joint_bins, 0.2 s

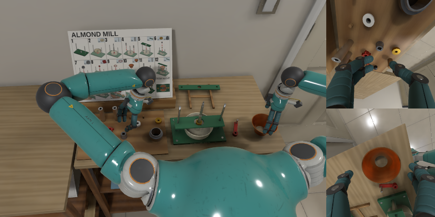R joints 99 103 -63 132 104 -85 -105, 383 -308 91, 0 1 -100, -94 34 0, 126, tips 0 -73 146, 12 71 146, -12 71 146. L joints 129 79 -95 124 -76 103 -89, 391 289 104, -16 39 -91, -93 -37 0, 35, tips 0 28 145, 12 -24 146, -12 -24 146. Torso joints 368. Base. Camera -191 207 890, 63 -8 -77, -9 -100 2

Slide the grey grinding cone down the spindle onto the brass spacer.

128 128 128 128 128 128 128 255 128 128 128 128 128 128 128 128 128 124 126 118 130 117 120 121 77 128 134 130 128 123 129 128 122 129 128 128 128 128
